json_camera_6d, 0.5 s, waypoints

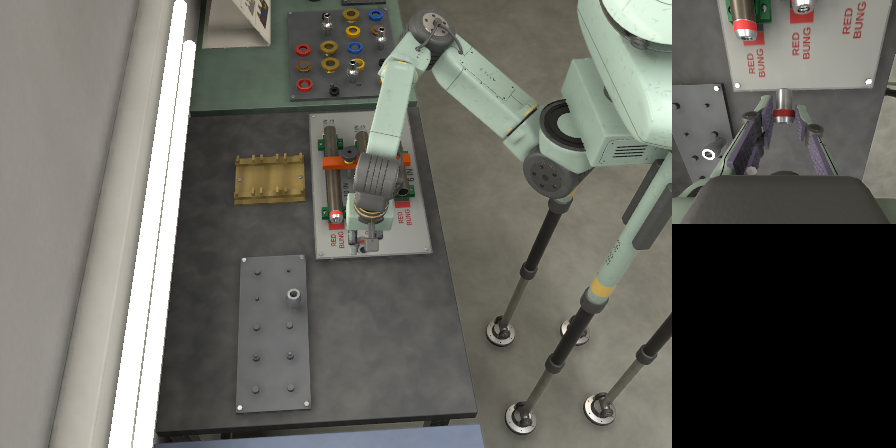R 57 35 1322, -5 48 88, 100 1 5, 28. Base. Camera 1165, -1 -60 -80
{"arm": {"position": [0.057, 0.035, 1.322], "rotation": [-0.014, -0.877, 0.480, 0.999, 0.011, 0.049], "gripper": 0.028}, "base": [0.000, 0.000, 0.000]}

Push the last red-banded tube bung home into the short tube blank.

{"arm": {"position": [0.141, -0.033, 1.405], "rotation": [-0.049, -0.997, 0.051, 0.998, -0.048, 0.033], "gripper": 0.000}, "base": [0.000, 0.000, 0.000]}
